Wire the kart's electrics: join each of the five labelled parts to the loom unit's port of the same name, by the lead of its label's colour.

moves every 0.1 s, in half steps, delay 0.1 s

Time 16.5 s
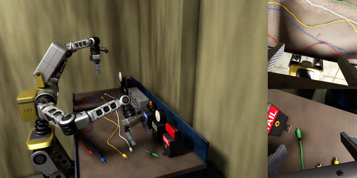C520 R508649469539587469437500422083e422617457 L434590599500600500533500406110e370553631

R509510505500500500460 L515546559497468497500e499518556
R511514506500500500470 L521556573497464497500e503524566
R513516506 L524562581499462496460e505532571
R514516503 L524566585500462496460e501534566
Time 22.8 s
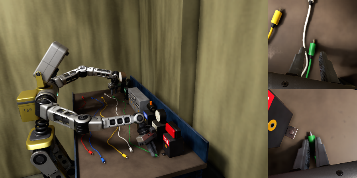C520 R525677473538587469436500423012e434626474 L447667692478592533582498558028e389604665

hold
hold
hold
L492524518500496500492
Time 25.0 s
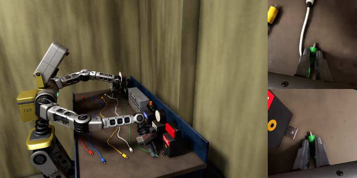C520 R525677473538587469436500423012e434626474 L446677694474590534579500561012e391611664

R497482508 L502496499
R495464515500496500500 L501488497499506498500
R492448523500492500500 L502482495499514498500
R486438536500488500500 L503478497500524500500
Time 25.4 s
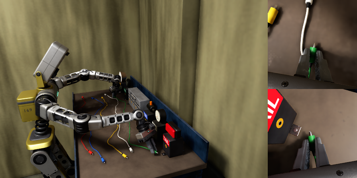C520 R524670476539587470439500421012e433624472 L447675694477591535582500557012e390609666

R483440548500484500500 L506478498500532500500
R482450561500482500500 L506478498500536500500
R477464572500482500500 L505476496500536500500
R475478577500482500500 L507476495500536500500
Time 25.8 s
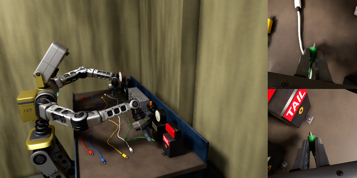C520 R520659489543587475449500414012e432620470 L448669693486591540594500534012e385604669

R473490578500482500500 L506476493500536500500
R472496580500482500500 L506476493500536500500
R473500582501480502500 L505476491500536500500
R473502582501480502500 L507478491500536500500
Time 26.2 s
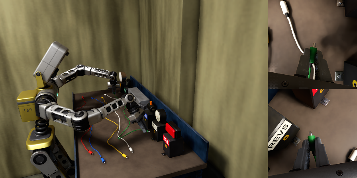C520 R514657506546587481462500407012e433620471 L449664692498591542600500506012e380601673

R473502582500482500500 L509478490500536500500
R472502580500482500500 L506480489500536500500
R471500583500480500500 L507480486500536500500
R470500581501480502500 L508482484498536501500
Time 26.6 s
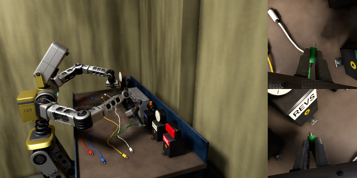C520 R507657524549587488476500403012e435621476 L451660689509591541598500479012e375598675

R472500580501482502500 L510484481500536500500e483488507
R473500582500482500500 L508490477500536500500e485488506
R473500582502480499500 L510494477500538500500
R473500582502480499500 L513500478500538500500
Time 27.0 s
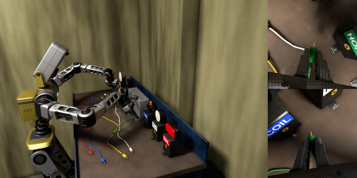C520 R501657542549587495490500400012e438621483 L453657684520591537588500452012e372596677

R472500580500482500500 L514506477500536500500
R472500580500482500500 L518510480500536500500
R471500583500480500500 L520512485500536500500
R471500583500480500500 L520514490500536500500
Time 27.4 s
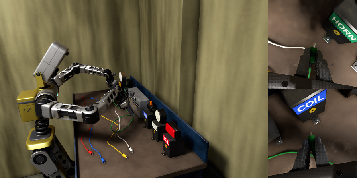C520 R494657560550587502505500400012e441621492 L457659680530591530571500430012e371598678

R472500580500482500500 L519516494500536500500
R475504581500482500500 L521518498500536500500
R481508581500480500500 L521518498500536500500
R493518574502480499500 L517518500498536501500
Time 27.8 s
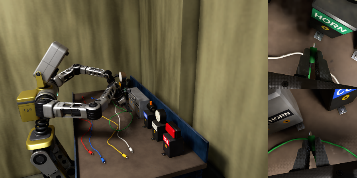C520 R489658578549587509519500402012e443621504 L461663679537591521550500413012e371602679

R508526562502482499500 L515514500499534498500
R518530540500486500500 L513512501499528498500
R522528521500492500500 L510508503500518500500
R519522510500496500500 L506506500
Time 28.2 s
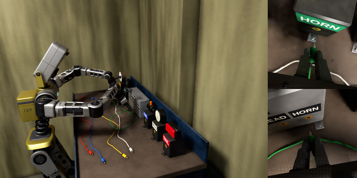C520 R492664587547587514529500404012e443623511 L464665680541591513531499405012e371605680

R512514504 L504504499500502500500
hold
hold
R500500500
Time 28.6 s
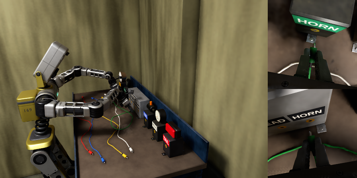C520 R493666588547587515530500404012e443624512 L465666680541591512530499405012e371605680

hold
R502500499 L503500501
R517500500 L515498509
R530500499 L526498516
R527500502 L525500514
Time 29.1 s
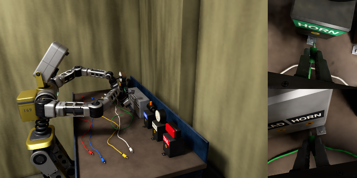C520 R497666588547587515529500404012e443624513 L467666681540591512530499405012e374606678

R517500504 L517500506
R510500503 L510498503
R510500503 L510498503
R514500503501500497500 L515500505502500499500
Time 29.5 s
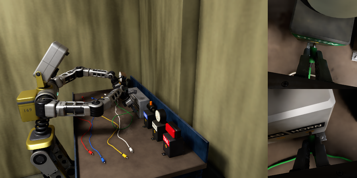C520 R499666589547587515530500404012e443624515 L470665682541591512530499405012e376606677

R523498504 L520500507
R534500504501500493500 L530498510502500495500
R543498504503500490500 L539496512503500490500
R538498504 L537496511
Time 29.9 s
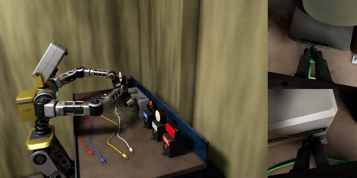C520 R501666589548587515530500405012e442624517 L472666683540591513530500405012e380608674

R536498503 L530496510503500490500
hold
hold
R515500500502502495500 L512498504500500496500
R499500498501502497500 L497498499500500500500
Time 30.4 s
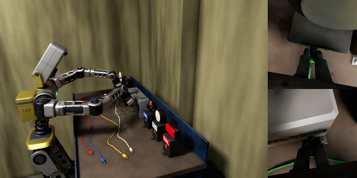C520 R501666589547587515530500405012e443624517 L472666683540591513530500405012e379607675

R495500498 L495500498
hold
R497500497500500500500
hold
